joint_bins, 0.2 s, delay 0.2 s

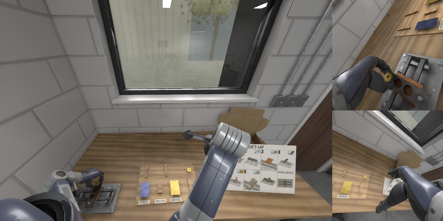R joints -70 65 51 108 -59 -97 -16, 466 -38 399, 0 0 -100, 100 0 0, 96, tips 15 -12 123, 21 106 124, 4 106 125, -13 107 122, -28 104 102. L joints 76 23 -8 69 40 -86 -84, 324 542 74, 1 1 -100, -97 25 -1, 23, tips 15 -28 124, 23 -65 125, 6 -66 125, -10 -43 56, -22 -42 51. Torso joints 757. Base. Camera 118 30 803, 82 27 -51, 31 -95 0

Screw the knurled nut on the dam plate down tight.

128 128 128 128 128 128 128 255 128 128 128 128 128 128 128 128 128 128 128 128 128 128 128 116 161 108 78 127 106 59 21 128 128 128 128 128 128 128 128 128 128 128 128 128 128 128 128 128 128 128
